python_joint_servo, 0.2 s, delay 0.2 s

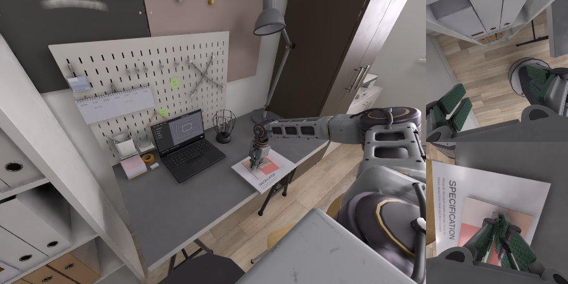R joints 92 81 -120 86 -85 62 98, 482 -603 39, 1 3 -100, 100 -9 0, 7. L joints 99 78 -87 118 -83 99 -140, 466 364 325, 0 0 -100, 0 -100 0, 112. Torso joints 339. Camera 95 -51 695, 64 -46 -62, -58 -81 0
right.servo_j([1.605, 1.418, -2.092, 1.494, -1.490, 1.074, 1.707])
right.gripper.move(0.007)
left.servo_j([1.721, 1.369, -1.514, 2.060, -1.448, 1.736, -2.439])
left.gripper.move(0.112)
torso.move(0.339)

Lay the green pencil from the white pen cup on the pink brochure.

right.servo_j([1.606, 1.419, -2.091, 1.495, -1.489, 1.077, 1.707])
right.gripper.move(0.022)
